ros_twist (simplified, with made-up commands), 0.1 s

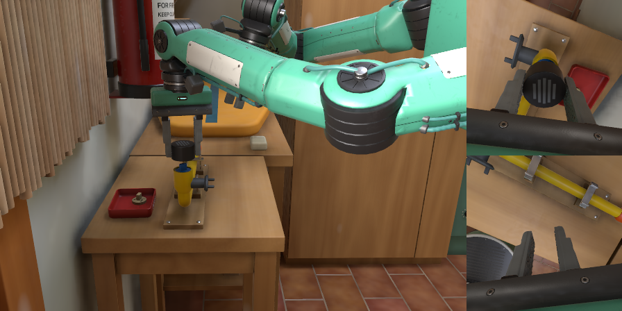R 529 -274 219, 29 0 -96, 42 -90 13, 26. L 660 -145 155, 0 0 -100, 100 -1 0, 45. Base. Camera 732 661 428, -20 -92 -33, -98 21 1

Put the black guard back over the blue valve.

right_twist: {linear: {x: -0.055, y: -0.051, z: 0.022}, angular: {x: -0.07, y: -0.02, z: -0.01}}
right_gripper: {position: 0.026}
left_twist: {linear: {x: 0.002, y: -0.002, z: -0.044}, angular: {x: 0.00, y: 0.00, z: 0.00}}
left_gripper: {position: 0.036}
cmd_vel: {linear: {x: 0.000, y: 0.000}, angular: {z: 0.00}}
